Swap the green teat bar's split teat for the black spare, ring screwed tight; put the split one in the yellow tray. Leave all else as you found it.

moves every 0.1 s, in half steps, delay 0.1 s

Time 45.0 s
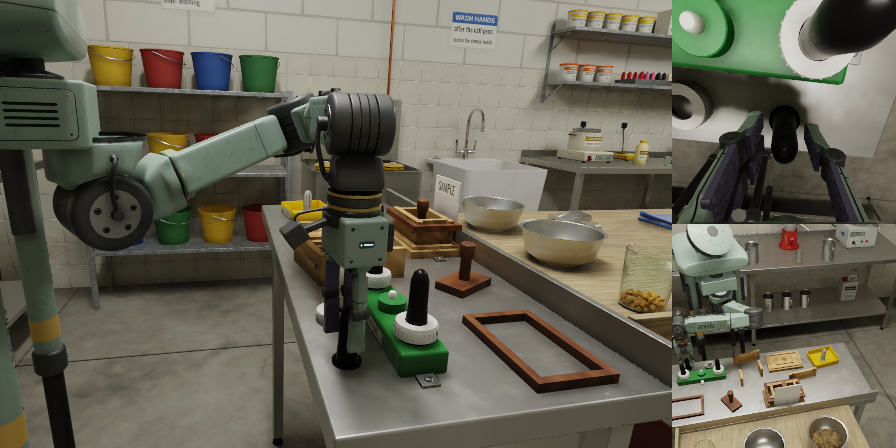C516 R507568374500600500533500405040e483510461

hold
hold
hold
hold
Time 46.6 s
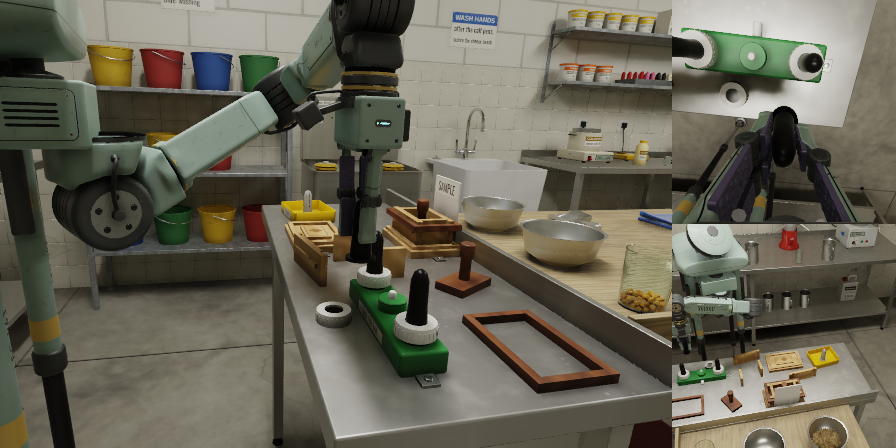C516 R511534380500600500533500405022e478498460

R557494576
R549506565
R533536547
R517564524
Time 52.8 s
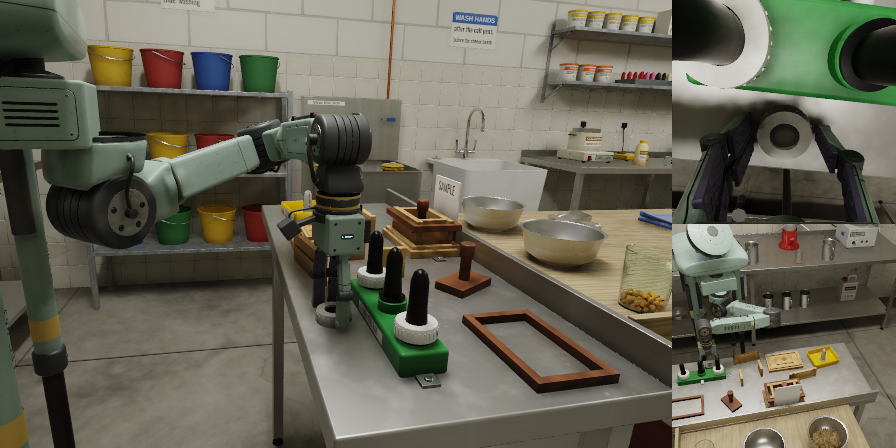C516 R503574402500600500533500405060e464523484

R500500500500500500460
R500500500500500500490
R500500500500500500490
R500500500500500500490
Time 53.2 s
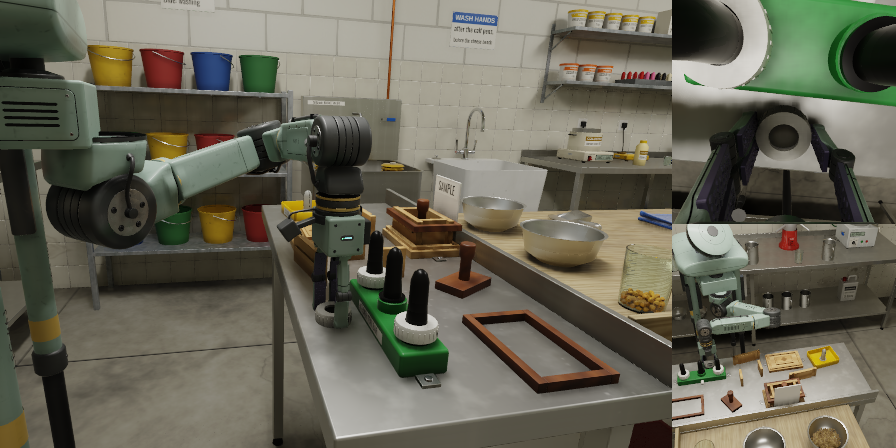C516 R503574402500600500533500405052e464523484

hold
hold
hold
R500476500
R500450500e495470494
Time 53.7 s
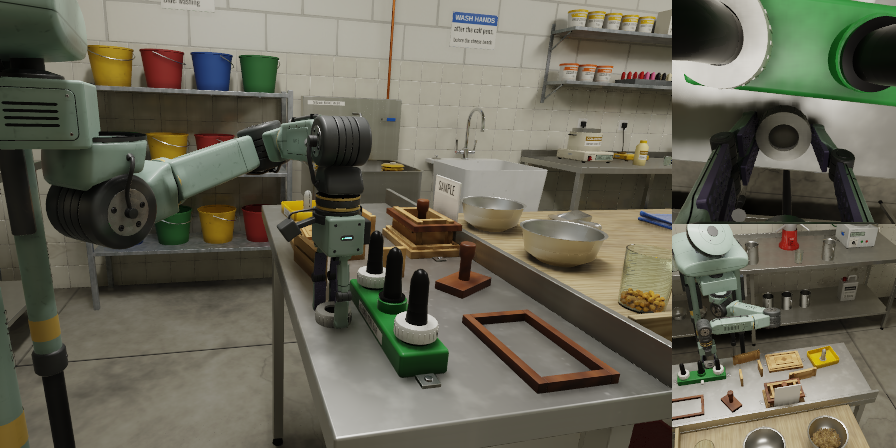C516 R503574402500600500533500405052e464523484

R500426500e495458490
R500410500500496500500e495452489
R500406500500470500500e489442487
R500414500500442500500e480430484
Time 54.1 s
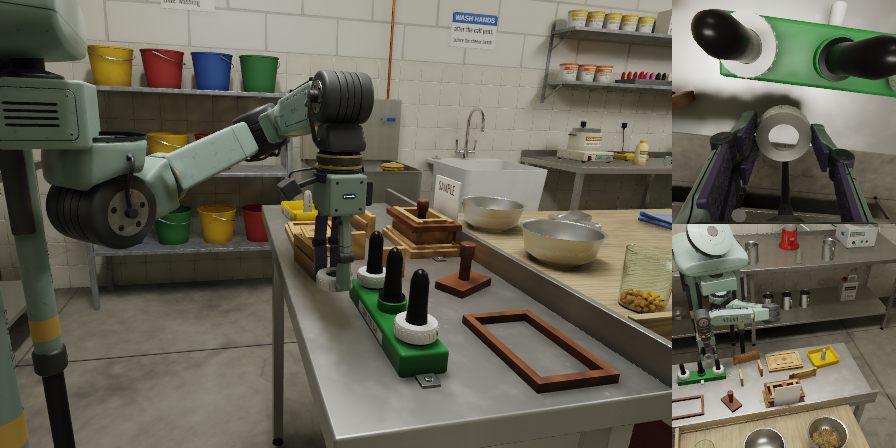C516 R503558402500600500535499406052e463516482

R500416500500424500500e472422481
R504420500500418500500e474428479
R519438494500422502500e499458476
R539458488500426500500e521476472
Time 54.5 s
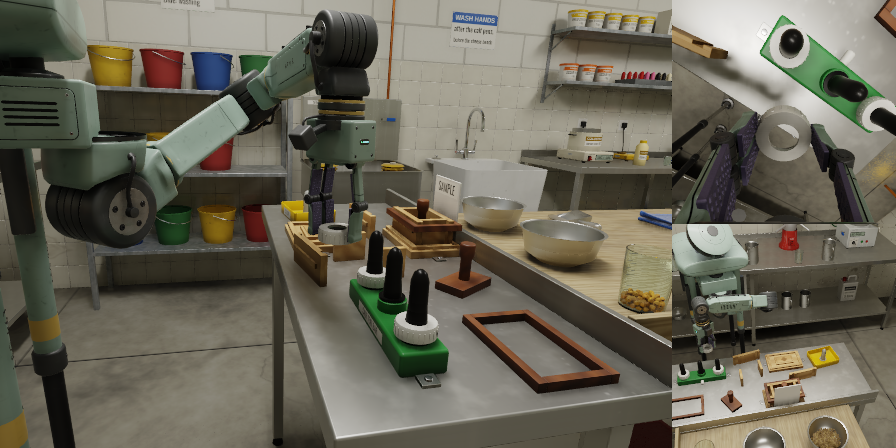C516 R503541402500600500579500438052e458501479

R558482482500426500500e541494467
R570494478500420500500e542490463
R572504478500420500500e548502463
R564508481500430498500e539500468
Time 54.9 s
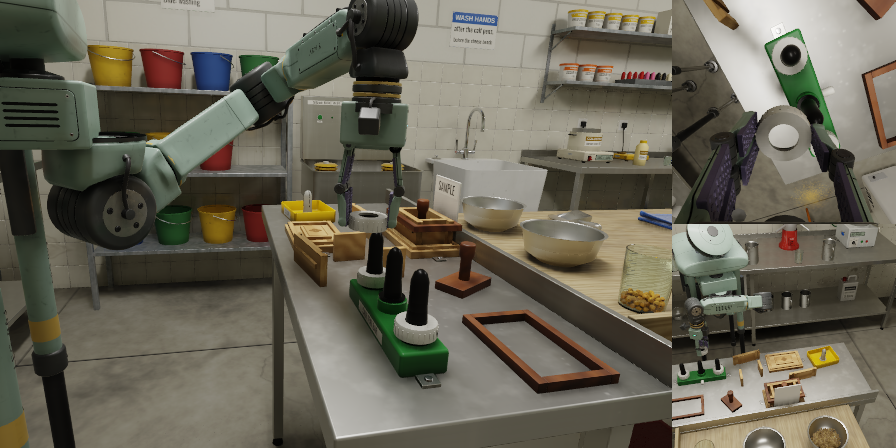C516 R516537398499600500599501489052e465497472

R543520487500450498500
R521526494500470498500
R506520499500488498500
R500508500
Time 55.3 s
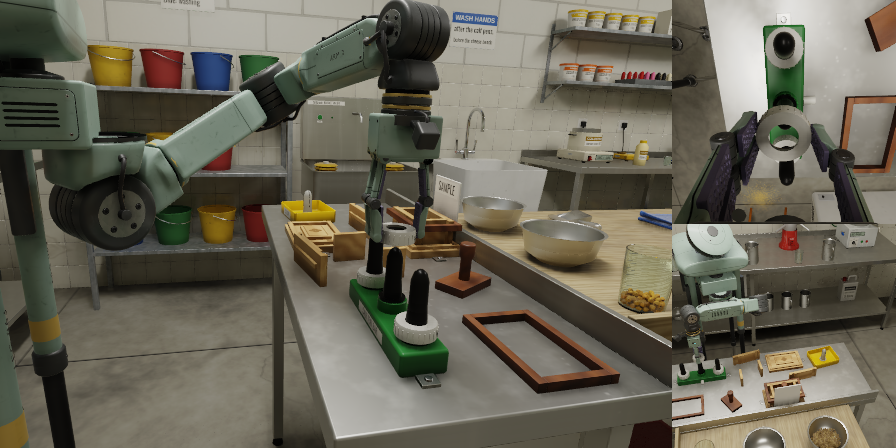C516 R523541396500600500598500521052e471497467

hold
R500500500500500500500
R500504500
R500520500
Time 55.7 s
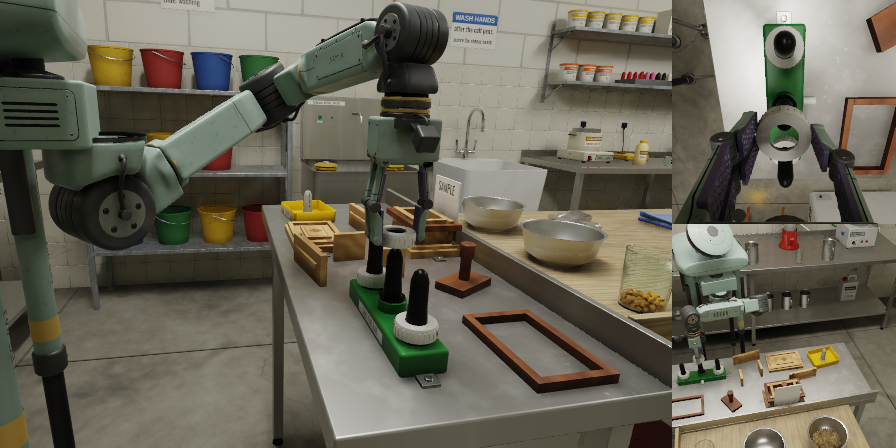C516 R523541396500600500598500521052e470498468

R500540500
R502556500
R502564500
R500560500
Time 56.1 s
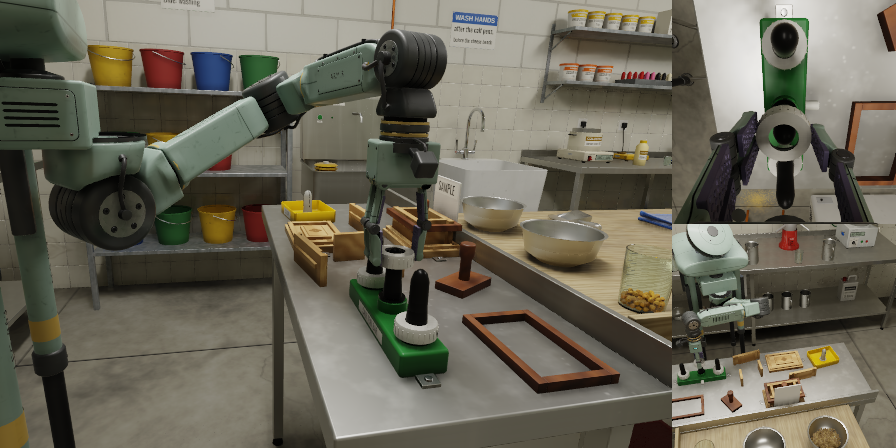C516 R523550396500600500598500521052e471501469

R500550500
R500536500
R500526500e500504502
R500520500
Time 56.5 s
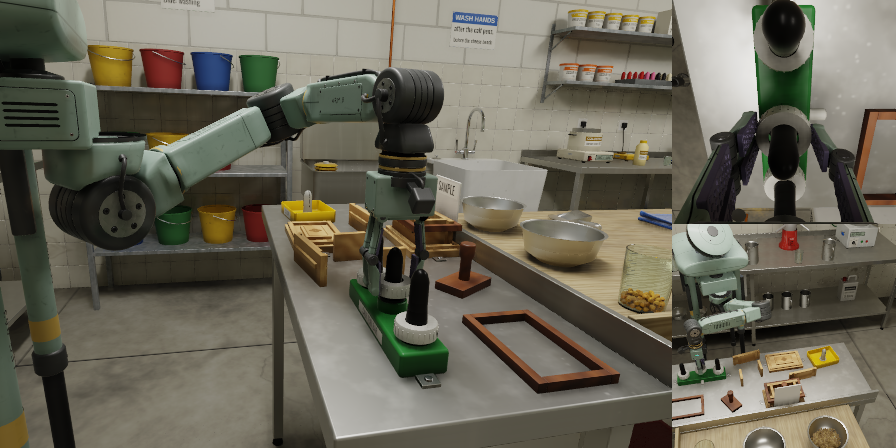C516 R523560396500600500598500521052e473506471

R500516500
hold
hold
R498504500500546500500
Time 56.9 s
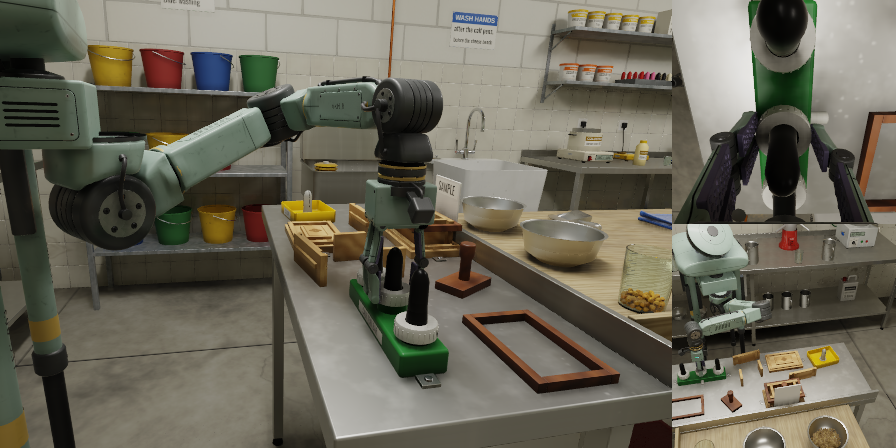C516 R524562396500600500598500521052e473506471

R498504500500590500500
R498504500500614500500e517540504
R498504500500616500500
R498504500500614500500
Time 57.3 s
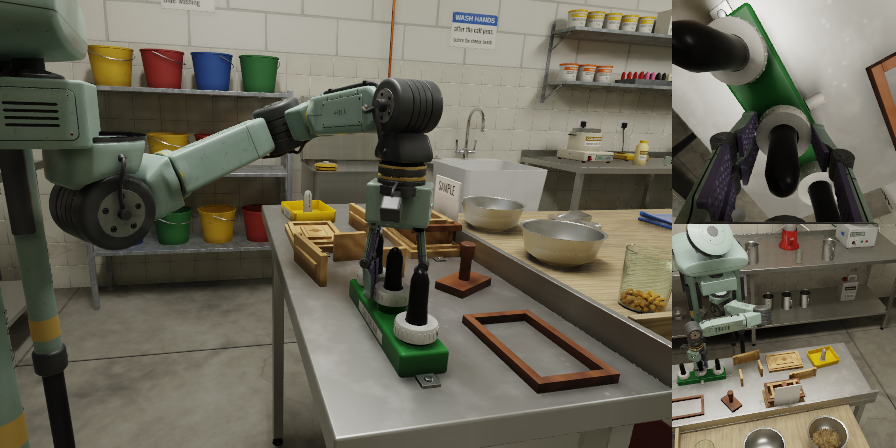C516 R524562396500600500592500461052e475512472

R498504500500614500500e514538500
R498504500500614500500e504516502
R498504500500618500500e500502500
R498504500500614500500e502510502
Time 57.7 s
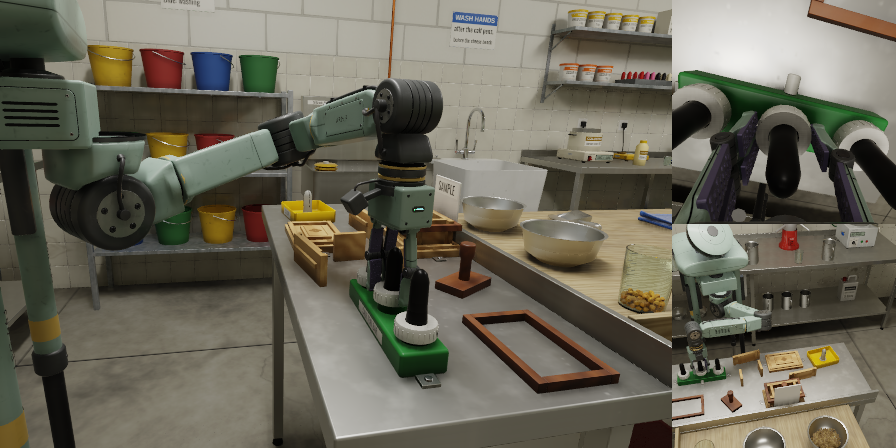C516 R523562396500600500535500406052e477518472

R500504500500614500500e500500500
R500504500500618500500e500500500
R500504500500616500500e502506500
R500504500500616500500e498500502
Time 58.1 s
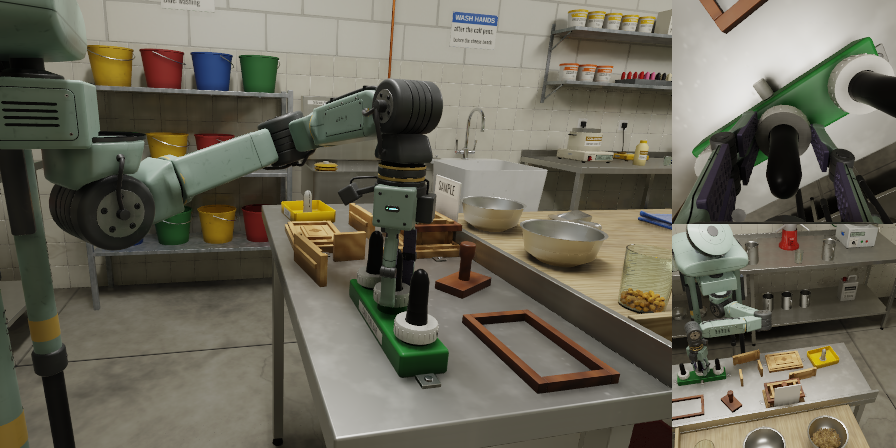C516 R523562396500600500455500411052e477518472

R500504500500614500500e502506500
R500504500500614500500e498496500
R500504498500616500500e500500500
R500504498500616500500e500504502
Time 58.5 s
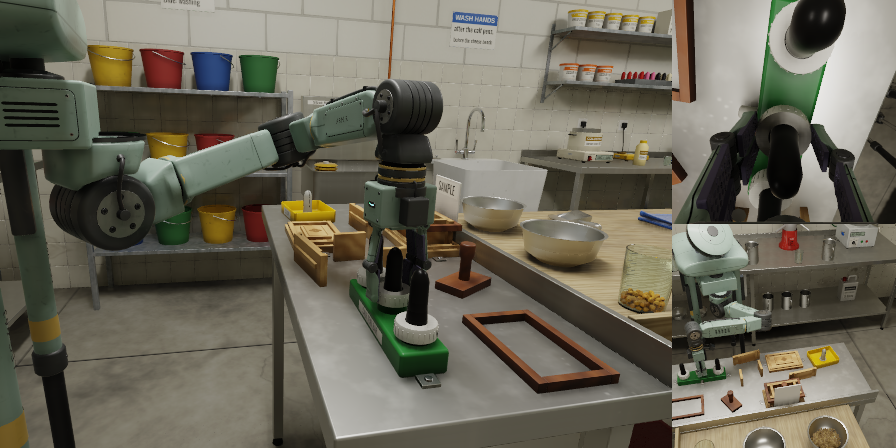C516 R523563396500600500405500470052e477519472

R500504498500618500500e500500500
R500504498500616500500e500506502
R500504498500618500500e498500502
R500504498500616500500e498500502
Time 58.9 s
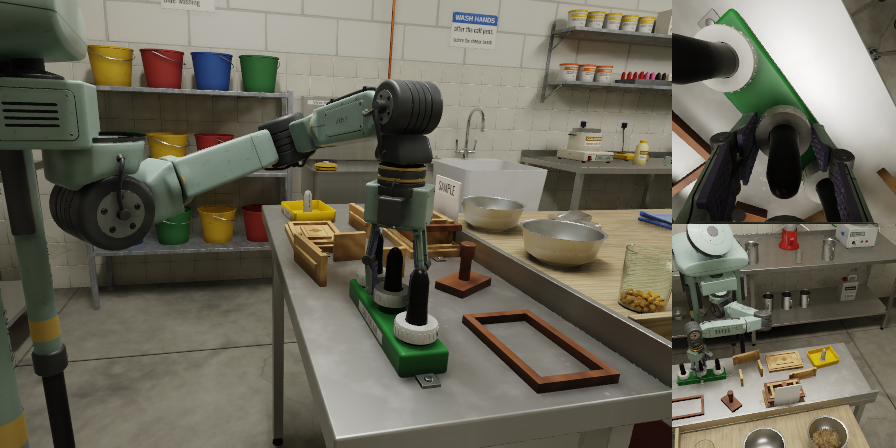C516 R523563396500600500413500550052e477519472

R498504498500616500500e502510502
R498504498500614500500e498500502
R498504498500616500500e500500500
R498504498500618500500e502506500
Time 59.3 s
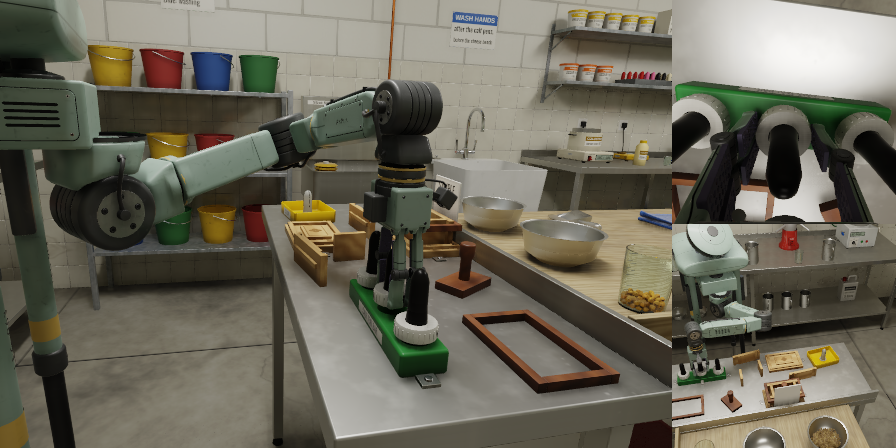C516 R524563396500600500476500597052e477519472

R498504498500618500500e500500500
R498504498500614502500e502506500
R498504498500608502510
R498504498500566502500e506520501
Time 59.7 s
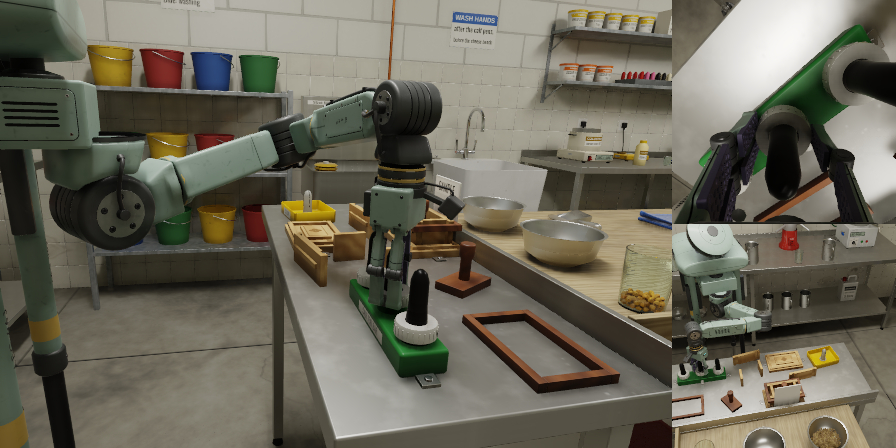C516 R524563396500600500555500583052e477519472

R500500500500516500500
R500498500500456500500
R500500500500412500500e490474501
R500500500500388500500
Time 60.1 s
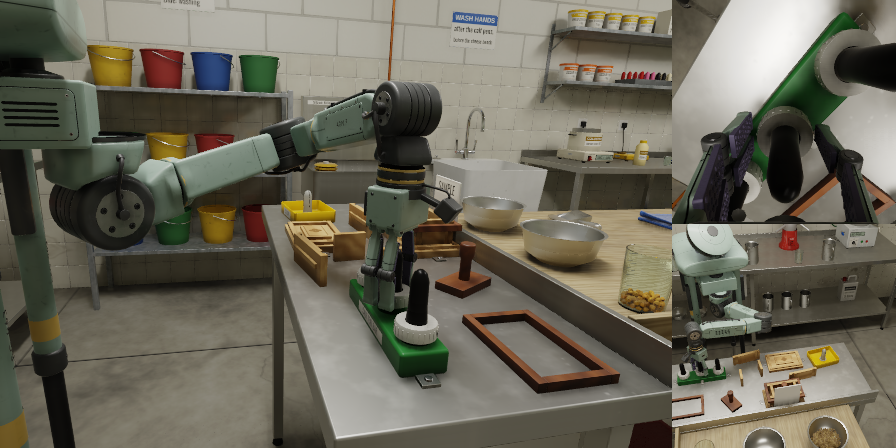C516 R523563396500600500554500584062e478521472

R500498500500384500500e484458500
R500500500500386500500
R500500500500384500500e483456496
R500500500500382500500
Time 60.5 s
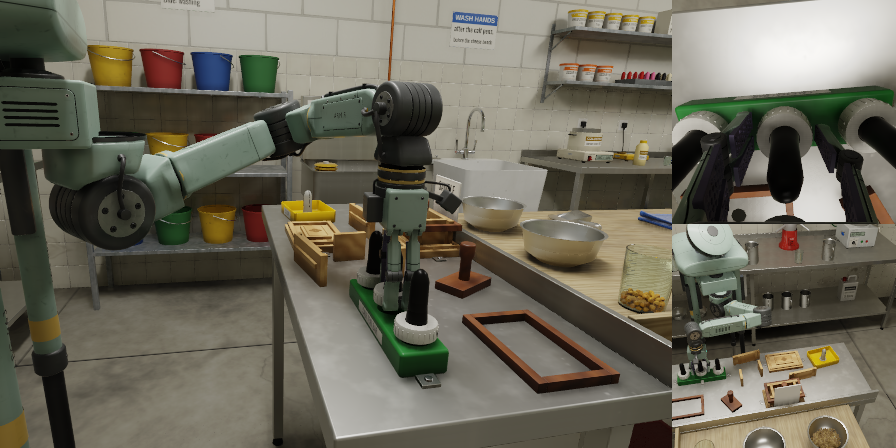C516 R523563396500600500475500597062e476513472

R500498500500386500500e494490501
R500500500498388500500
R500502500498388500500e502510504
R500500500500388500500
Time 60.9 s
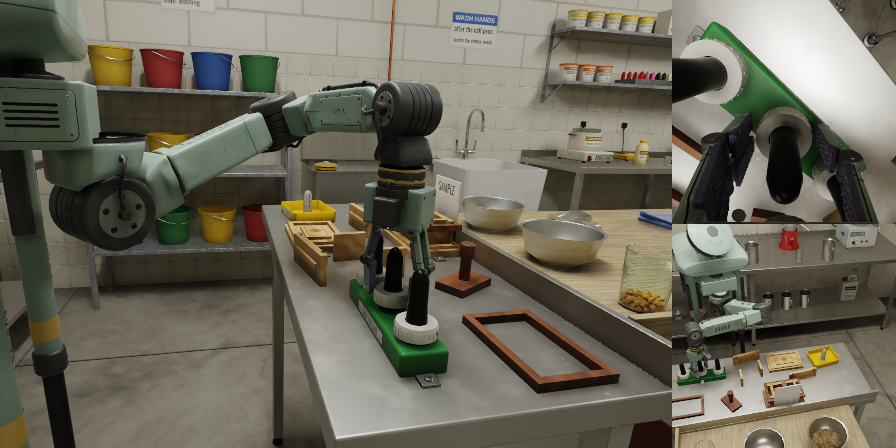C516 R523563396500600500412500547062e474509471

R500500500500386500500e504506500
R500500500500384500500
R500500500500386500500e504510500
R500500500500384500500
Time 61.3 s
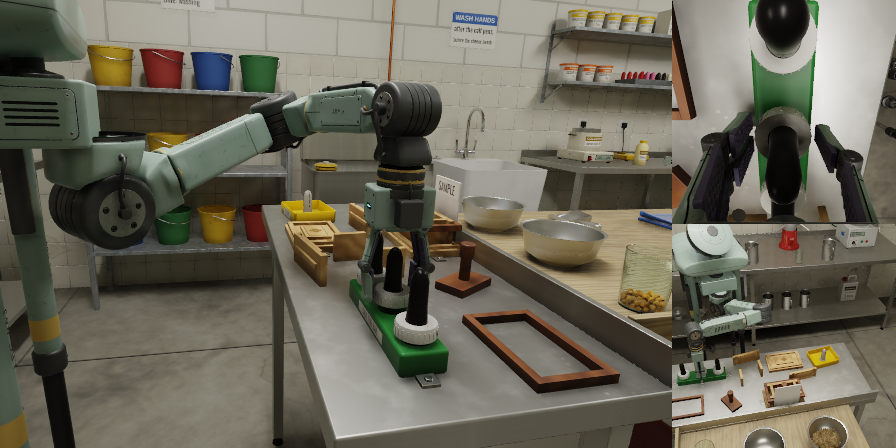C516 R523563396500600500405500467062e474509472

R500500500500386500500e502504500
R500500500500384500500
R500500500500384500500e498492498
R500500500500386500500e502504500
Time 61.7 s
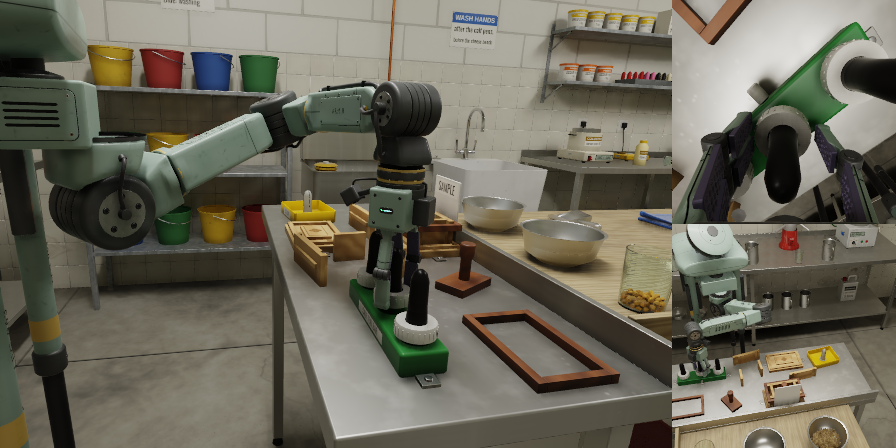C516 R523563396500600500460500408062e474509471

R500500500498386500500
R500500500498388500500e502508502
R500500500500386500500
R500500498500386500500e504504500
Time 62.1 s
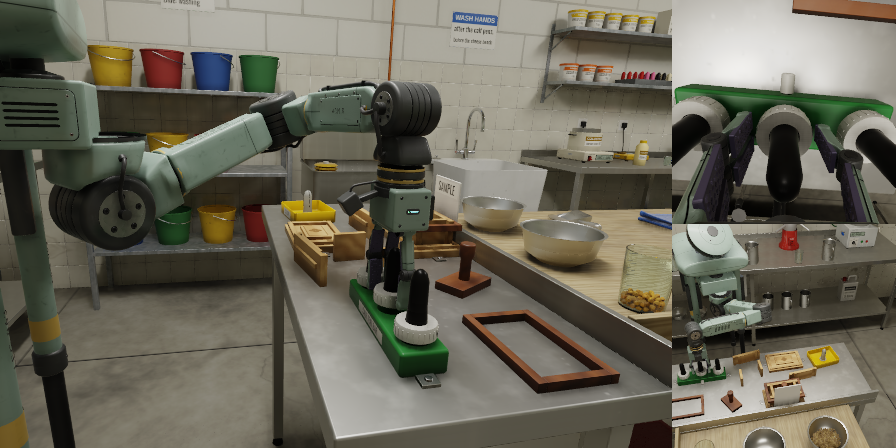C516 R523563396500600500540500408062e474509472

R500500500500392500460
R500500500498428500460
R500500502500468500460
R500500500500492500460
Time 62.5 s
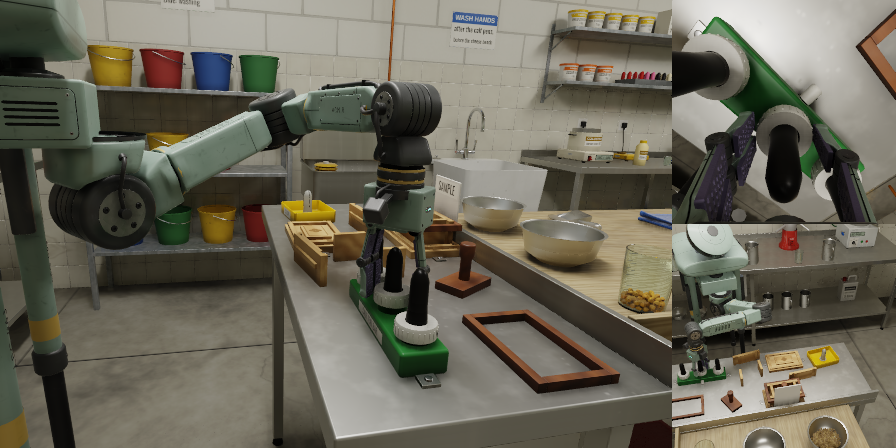C516 R523563396500600500586500449054e473508471

R500500502500500500460
R498500502500500500490
R498500502500500502490
R498500502500500502490
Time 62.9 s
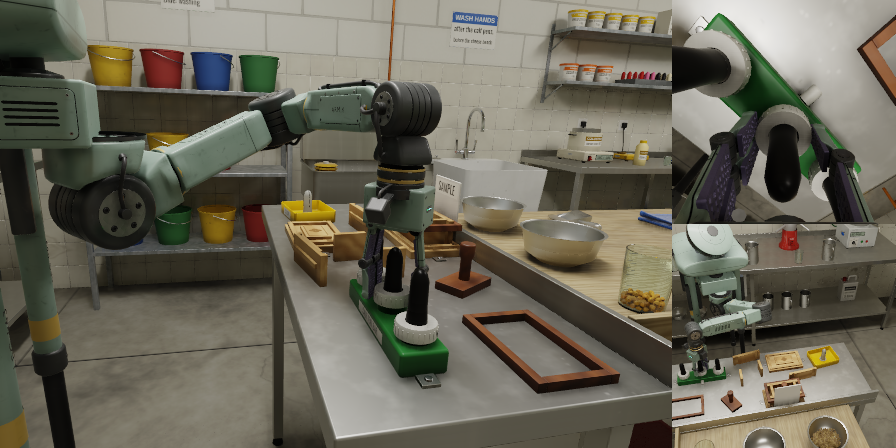C516 R523563396500600500587499451052e473508471

hold
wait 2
R498500502502548500500
R498500502502594500500
R500502502500614500500e516542502
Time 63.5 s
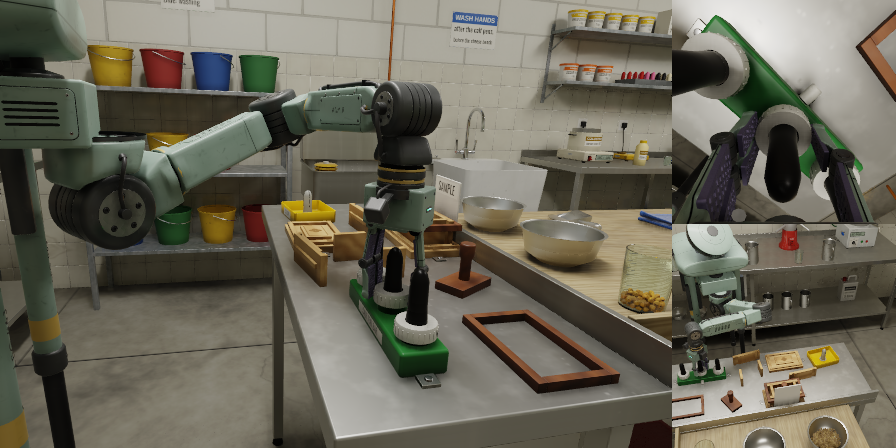C516 R523563396500600500581499441052e474509472

R500502502500618500500
R500502500502618500500
R500502500502616500500e512526499
R500502500500614500500e498494500
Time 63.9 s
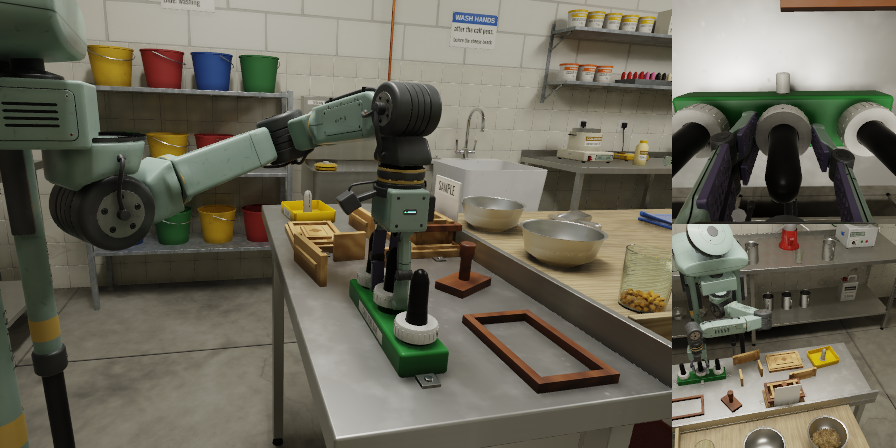C516 R523563396500600500511500401052e477519472

R500502500500616500500
R502502500502616498500e502500498
R502502500500616498500e498496500
R502502498500616498500
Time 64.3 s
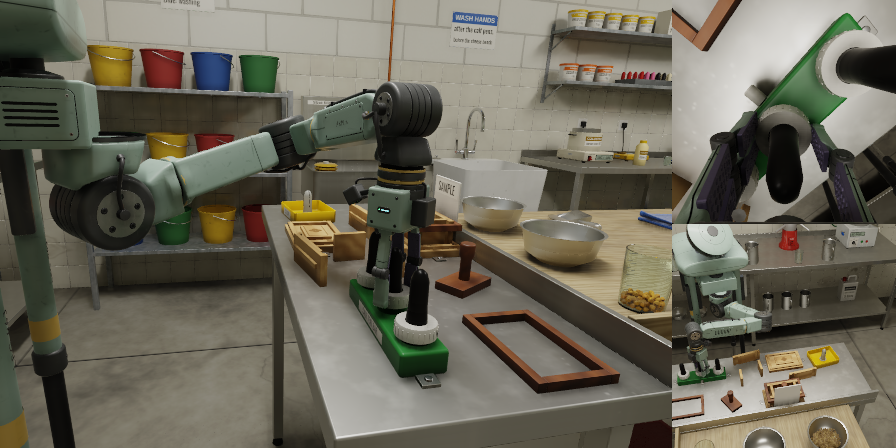C516 R523563396500600500434500425052e477519472

R500500498500616498500e500496498
R500502498500618498500e500496498
R500502498500616498500e498492498
R500500498500616498500e500496498
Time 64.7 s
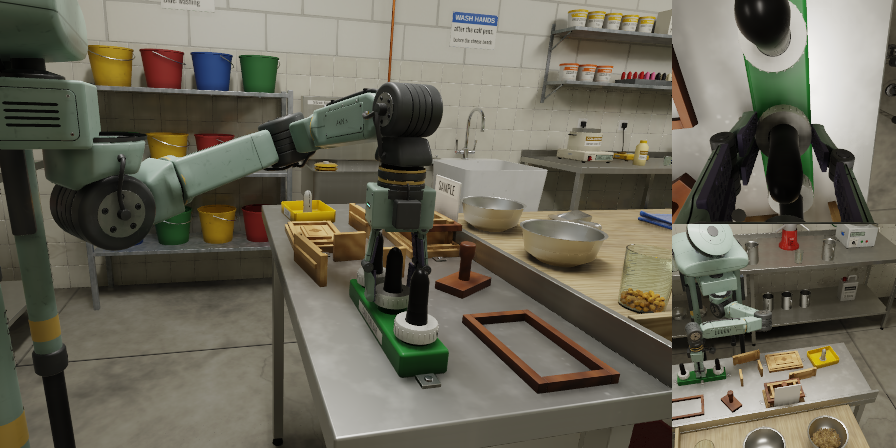C516 R523563397499600500400499498052e477519472

R500502496500614498500e504510500
R498502496500618500500e498498502
R498502496498618500500e498500502
R498502496498614500500e500508502
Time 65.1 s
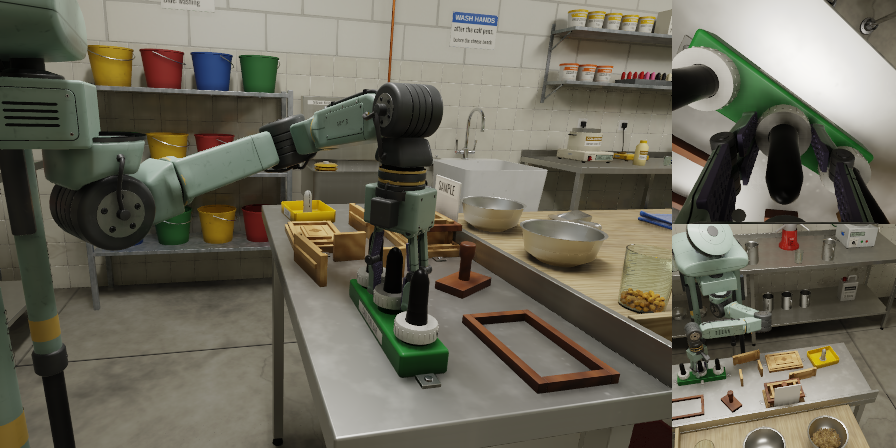C516 R524564397500600501431499573052e478519472

R498502496498616500500e498502502
R498502498498616500500e500508502
R496502498498614502500
R496502498500616502500e512534499
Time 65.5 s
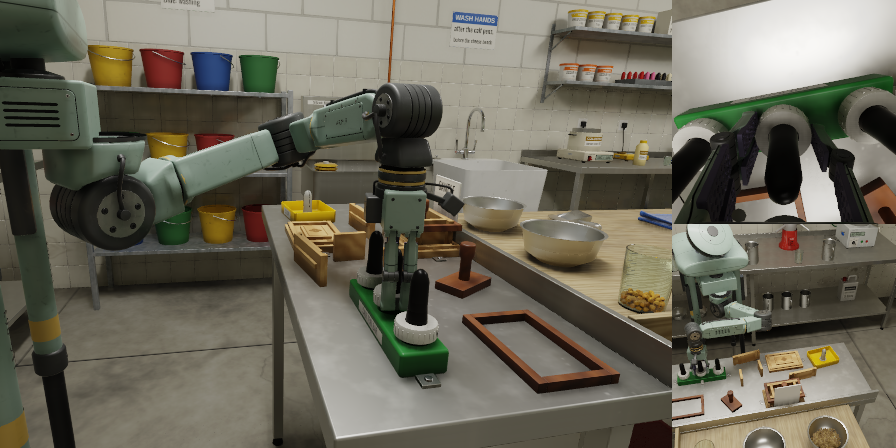C516 R524564396501600500507500600052e477519472

R496500498500608502510
R496500498500566502500
R496500500500514502500
R500500500500454500500e486464503
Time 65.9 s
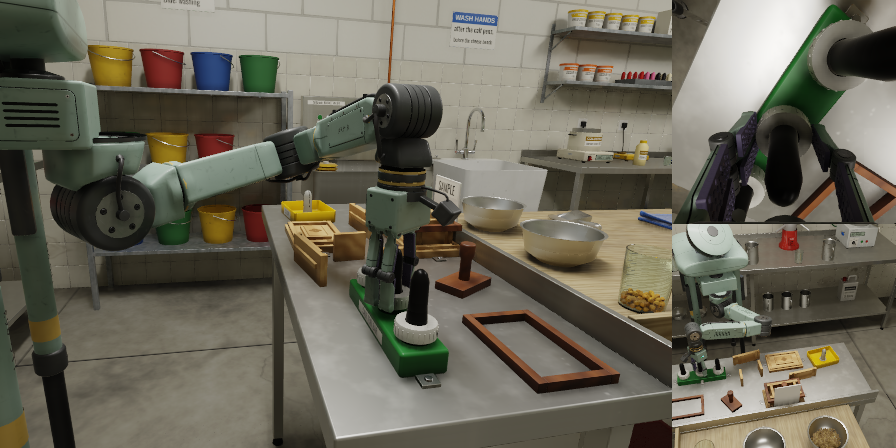C516 R523564396500600500570500572056e480525472

R500500500500410500500e474432505
R500500500500390500500e478438500
R500500500498386500500
R500500500498384500500
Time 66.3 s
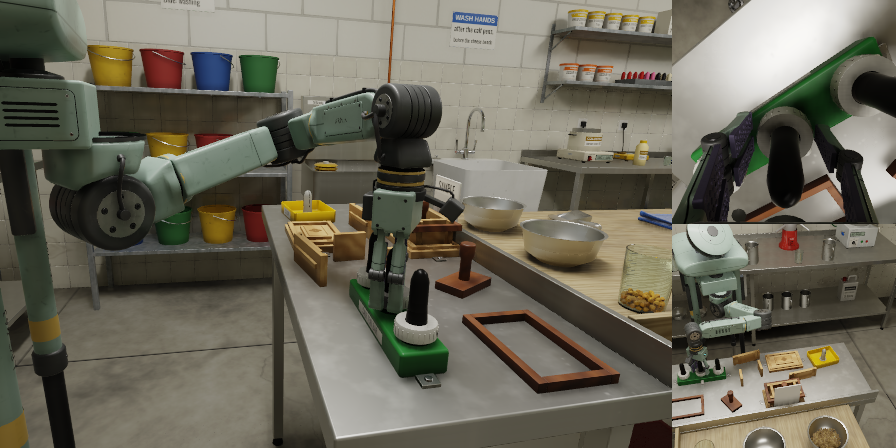C516 R523564396500600501526499596062e476516472

R500498502500384500500
R500500500500386500500e487466495
R500500500500384500500e490474497
R500500500500384500500e498496500
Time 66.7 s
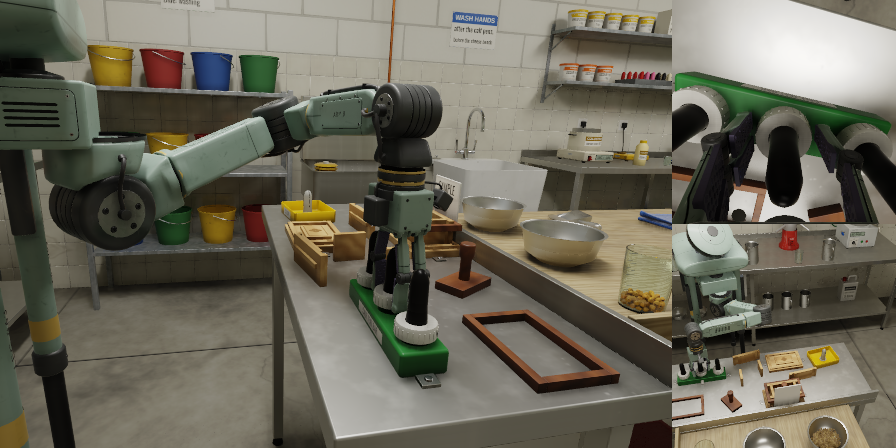C516 R523564396500600500447500585062e474510472

R500500500500386500500e502506502
R500500500500386500500e502508502
R500500500500386500500e500500500
R500500498500384500500e498492498
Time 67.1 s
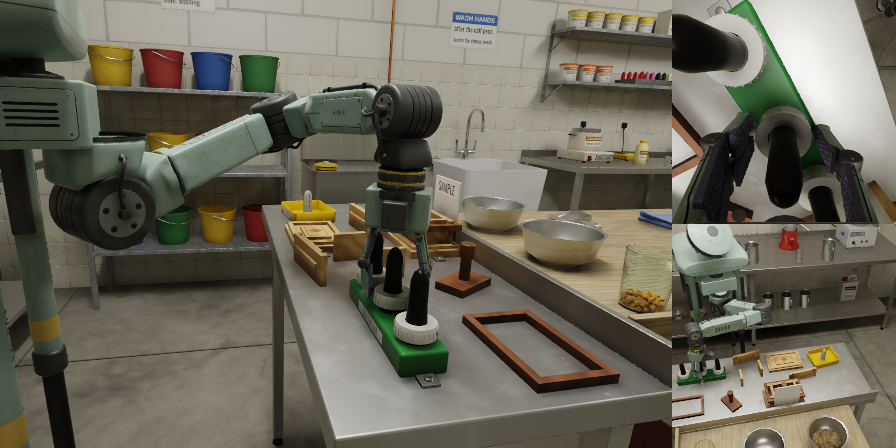C516 R523564396500600500402500518062e474510472

R500500500500386500500e500500500
R500500500500386500500e500504502
R500500500500386500500e502510504
R500500500500386500500
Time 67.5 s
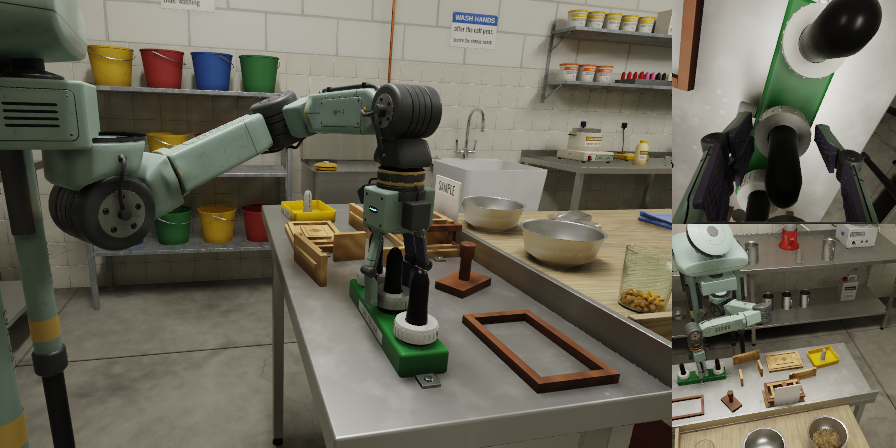C516 R523564396500600500420500440062e474510472

R500500500500388500500e500500500
R500500500500384500500
R500500498500384500500e500500500
R500500500500384500500e500500500
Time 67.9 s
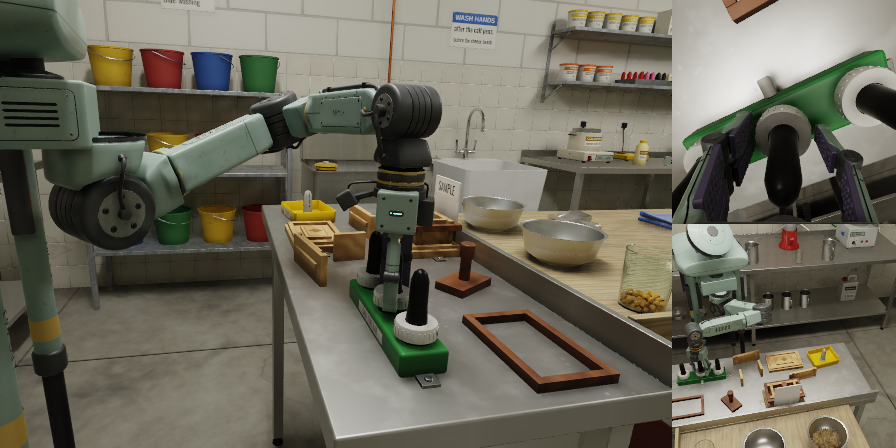C516 R523564396500600500489500401062e474509471

R500500500498384500500e502510502
R500500500500388500500e500504502
R500500500500392500460
R500500500500428500460e498492498
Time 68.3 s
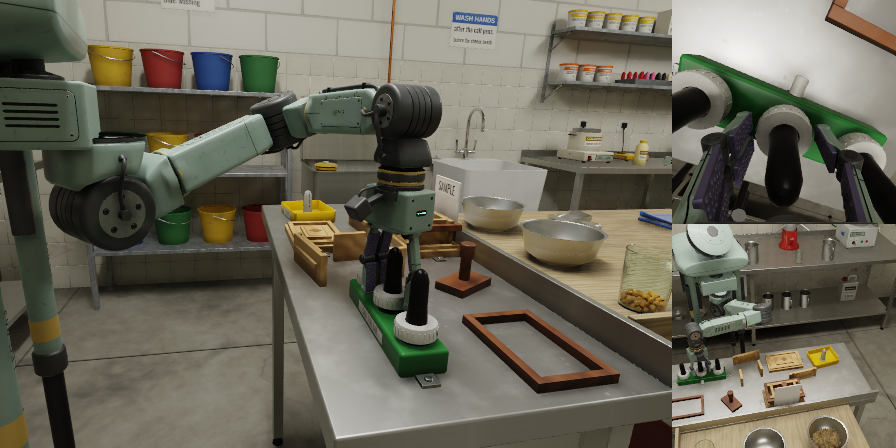C516 R523564396500600500566500425062e474510472

R500500500500470500460
R500500500500492500460e504510502
R500500502500498500490
R500500502500500500490
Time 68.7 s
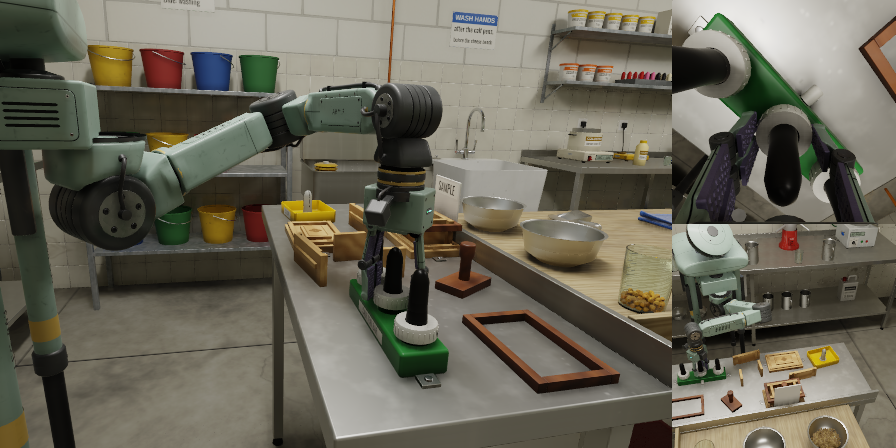C516 R523564396500600500587500450053e474509471

R500500500500502500490
hold
R500500502500500500500
hold
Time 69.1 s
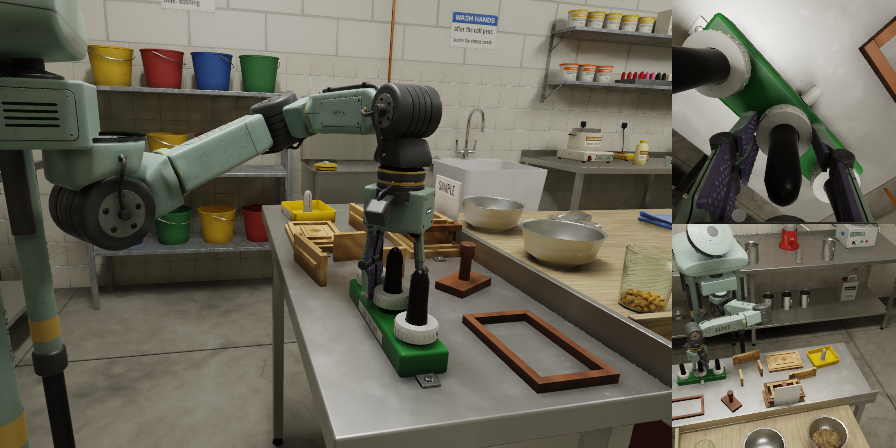C516 R523564396500600500587500450052e474510472

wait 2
R500500500500546500500
R500502500500592500500e513534505
R500502502500616500500
R500502500500614500500e512536503
